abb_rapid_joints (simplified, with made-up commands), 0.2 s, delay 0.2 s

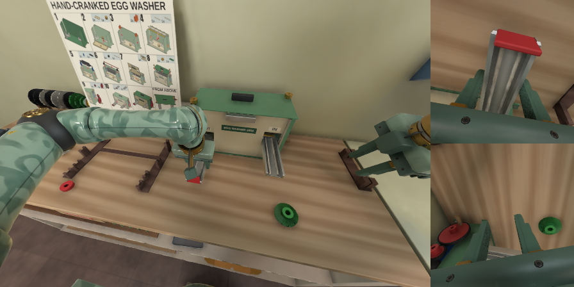R joints 72 63 -36 124 130 -129 3, 478 -292 172, 27 14 -95, -96 -8 -28, 37. L joints 94 37 -86 120 106 -111 119, 481 126 61, 22 0 -97, -1 100 0, 52. Torso joints 219. Base. Head 11 45. Camera 200 15 454, 69 13 -71, 19 -98 0
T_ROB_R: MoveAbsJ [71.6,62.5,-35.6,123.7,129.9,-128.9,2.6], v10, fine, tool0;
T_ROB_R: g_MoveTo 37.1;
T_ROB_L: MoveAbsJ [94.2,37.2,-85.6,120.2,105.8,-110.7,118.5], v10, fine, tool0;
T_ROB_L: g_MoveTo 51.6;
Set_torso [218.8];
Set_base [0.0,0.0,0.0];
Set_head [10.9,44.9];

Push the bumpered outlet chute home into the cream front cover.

T_ROB_R: MoveAbsJ [71.6,62.3,-35.7,123.5,129.8,-128.9,2.5], v10, fine, tool0;
T_ROB_L: MoveAbsJ [93.9,36.4,-84.9,116.3,105.2,-110.2,115.7], v80, fine, tool0;
T_ROB_L: g_MoveTo 41.6;
